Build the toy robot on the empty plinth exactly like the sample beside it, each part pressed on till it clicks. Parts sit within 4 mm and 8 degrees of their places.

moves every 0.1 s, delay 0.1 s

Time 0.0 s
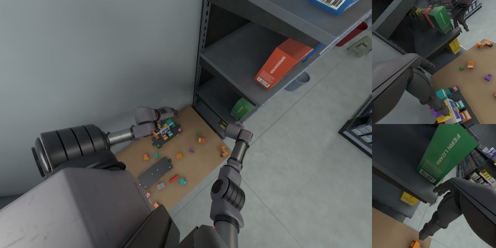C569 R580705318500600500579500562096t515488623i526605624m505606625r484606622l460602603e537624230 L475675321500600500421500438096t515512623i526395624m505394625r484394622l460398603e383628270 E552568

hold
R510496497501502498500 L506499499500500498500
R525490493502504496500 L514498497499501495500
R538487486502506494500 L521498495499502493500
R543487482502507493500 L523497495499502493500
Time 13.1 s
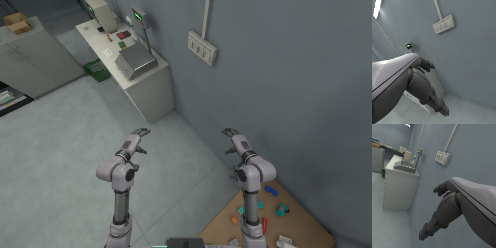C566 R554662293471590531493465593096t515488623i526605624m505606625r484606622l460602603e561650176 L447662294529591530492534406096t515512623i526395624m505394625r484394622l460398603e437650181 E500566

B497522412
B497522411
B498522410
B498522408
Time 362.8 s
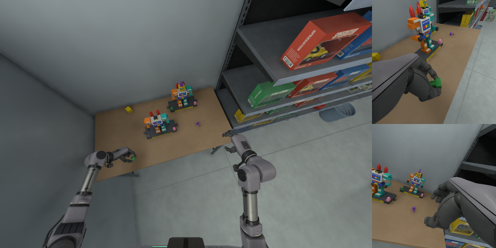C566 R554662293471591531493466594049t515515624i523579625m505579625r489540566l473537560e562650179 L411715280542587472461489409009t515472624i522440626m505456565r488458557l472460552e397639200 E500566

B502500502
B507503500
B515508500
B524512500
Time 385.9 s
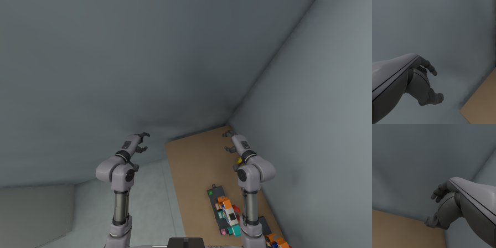C566 R554662293471591531493466594049t515515624i523579625m505579625r489540566l473537560e562650179 L447662294529591531492534406032t515486624i523422626m505457574r489460566l473462559e438650179 E500566

B499499547
B499499541
B499499535
B499499529
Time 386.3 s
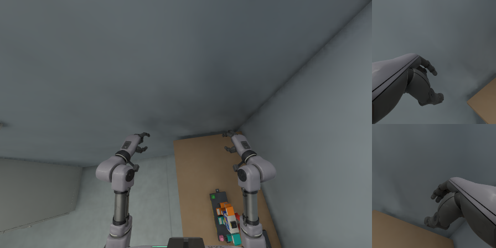C566 R554662293471591531493466594049t515515624i523579625m505579625r489540566l473537560e562650179 L447662294529591531492534406032t515486624i523422626m505457574r489460566l473462559e438650178 E500566

B500500522
B500500515
B500500510
hold
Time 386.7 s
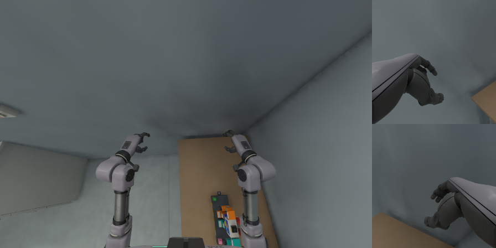C566 R554662293471590531493466594049t515515624i523579625m505579625r489540566l473537560e562650179 L447662294529591531492534406032t515486624i523422626m505457574r489460566l473462559e438650179 E500566

hold
hold
R513513492495507495500t500498500i500502500m500502500
R527526483490514489500t500494500i500505500m500505500
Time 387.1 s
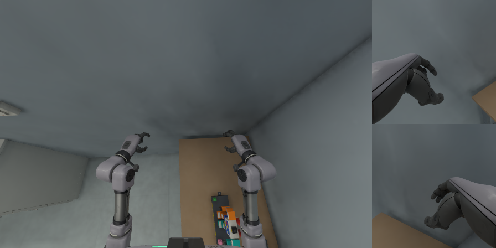C566 R554662293471590531493466594049t515515624i523579625m505579625r489540566l473537560e562650179 L447662294529591531492534406032t515486624i523422626m505457574r489460566l473462559e438650179 E500566

R534534478488518486500t500495500
R534534479488518486500
R534534480487518485500
R535534480487518485500
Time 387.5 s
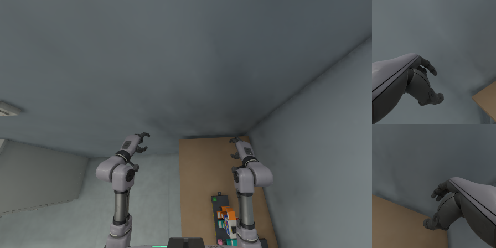C566 R569676284495598519513482598059t515510624i524584625m505584625r489540566l473537560e556648173 L447662294529591531492534406032t515486624i523422626m505457574r489460566l473462559e438650179 E500566

R534534480487518485500
R535535479487518485500
R535535480487518485500
R535535481487518485500
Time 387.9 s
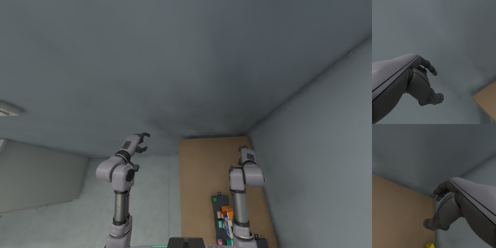C566 R584691275518598499534495594059t515510624i524584625m505584625r489540566l473537560e556648173 L447662294529591531492534406032t515486624i523422626m505457574r489460566l473462559e438650179 E500566

R536535480487518485500
R536535480488518485500
R537536480488518485500
R536536481487518485500
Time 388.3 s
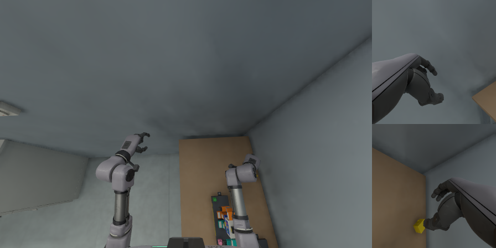C566 R598703267532592478554501584059t515510624i524584625m505584625r489540566l473537560e559649177 L447662294529591531492534406032t515486624i523422626m505457574r489460566l473462559e438650179 E500566

R536535482487518485500
R536535482488517486500
R533535483489516488500
R527533486491513490500
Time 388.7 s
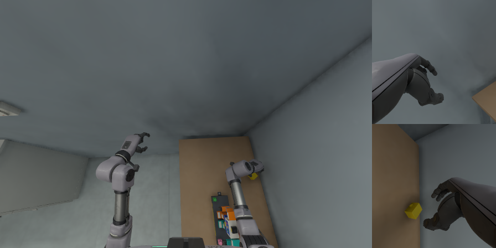C566 R615719257541577451576502565059t515510624i524584625m505584625r489540566l473537560e566652191 L447662294529591531492534406032t515486624i523422626m505457574r489460566l473462559e438650179 E500566

R516526492494508493500
R506518496
R501509498
hold
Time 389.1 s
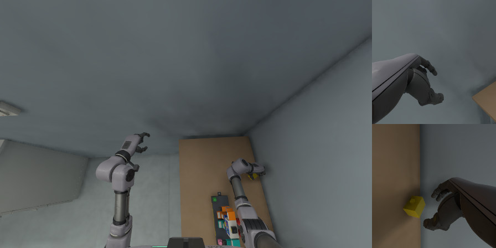C566 R621729253541570441582500557059t515510624i524584625m505584625r489540566l473537560e566653199 L447662294529591531492534406032t515486624i523422626m505457574r489460566l473462559e438650179 E500566

R500500500
hold
hold
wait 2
R497514501
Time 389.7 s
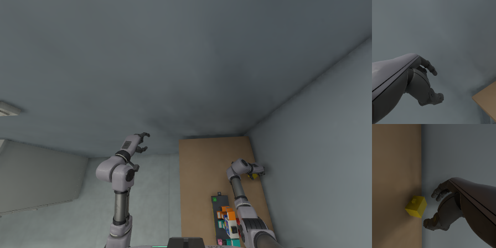C566 R621729253541570441582500558059t515510624i524584625m505584625r489540566l473537560e567653199 L447662294529591531492534406032t515486624i523422626m505457574r489460566l473462559e438650179 E500566

R494526502500499500500t500503500i500498500m500498500
R494526502t500506500i500495500m500495500
R498519501t500506500m500495500
R500511500t500505500i500495500m500495500
